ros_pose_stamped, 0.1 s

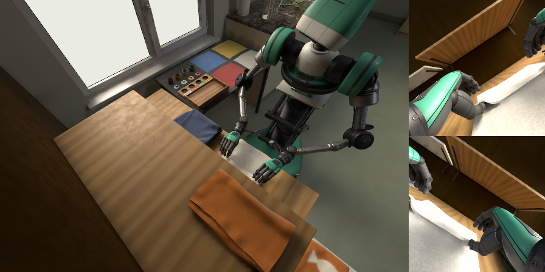R 606 -92 44, 76 17 -63, 63 9 77, 32, tips 15 23 124, 21 70 126, 4 70 125, -12 71 122, -27 73 109. L 610 100 44, 76 -18 -63, -62 10 -78, 31, tips 15 -24 124, 21 -70 125, 4 -70 125, -13 -70 122, -27 -73 109. Base. Camera 1035 202 949, -39 -43 -81, -69 73 -6
right_pose: {position: {x: 0.6057, y: -0.0918, z: 0.0445}, orientation: {x: 0.581, y: 0.691, z: 0.343, w: 0.258}}
right_gripper: {position: 0.0318}
right_thumb: {thumb_x: 0.0149, thumb_y: 0.0232, thumb_z: 0.1241}
right_index: {index_x: 0.0211, index_y: 0.0699, index_z: 0.1256}
right_middle: {middle_x: 0.0037, middle_y: 0.0701, middle_z: 0.1253}
right_ring: {ring_x: -0.0124, ring_y: 0.0706, ring_z: 0.1220}
right_little: {little_x: -0.0273, little_y: 0.0726, little_z: 0.1093}
left_pose: {position: {x: 0.6098, y: 0.0997, z: 0.0444}, orientation: {x: -0.577, y: 0.693, z: -0.346, w: 0.260}}
left_gripper: {position: 0.0315}
left_thumb: {thumb_x: 0.0153, thumb_y: -0.0236, thumb_z: 0.1243}
left_index: {index_x: 0.0212, index_y: -0.0699, index_z: 0.1252}
left_middle: {middle_x: 0.0038, middle_y: -0.0704, middle_z: 0.1250}
left_ring: {ring_x: -0.0127, ring_y: -0.0702, ring_z: 0.1217}
left_little: {little_x: -0.0274, little_y: -0.0726, little_z: 0.1088}
base: {forward: 0.0000, left: 0.0000, turn_left: 0.000}

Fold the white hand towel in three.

right_pose: {position: {x: 0.5857, y: -0.0917, z: 0.0470}, orientation: {x: 0.579, y: 0.694, z: 0.342, w: 0.258}}
right_gripper: {position: 0.0321}
right_thumb: {thumb_x: 0.0148, thumb_y: 0.0231, thumb_z: 0.1242}
right_middle: {middle_x: 0.0037, middle_y: 0.0700, middle_z: 0.1253}
right_ring: {ring_x: -0.0126, ring_y: 0.0699, ring_z: 0.1222}
right_little: {little_x: -0.0276, little_y: 0.0723, little_z: 0.1092}
left_pose: {position: {x: 0.5889, y: 0.1002, z: 0.0470}, orientation: {x: -0.578, y: 0.693, z: -0.346, w: 0.258}}
left_gripper: {position: 0.0313}
left_thumb: {thumb_x: 0.0152, thumb_y: -0.0231, thumb_z: 0.1243}
left_index: {index_x: 0.0214, index_y: -0.0700, index_z: 0.1252}
left_middle: {middle_x: 0.0038, middle_y: -0.0702, middle_z: 0.1250}
left_ring: {ring_x: -0.0131, ring_y: -0.0695, ring_z: 0.1217}
left_little: {little_x: -0.0273, little_y: -0.0727, little_z: 0.1088}
base: {forward: 0.0001, left: 0.0000, turn_left: 0.000}
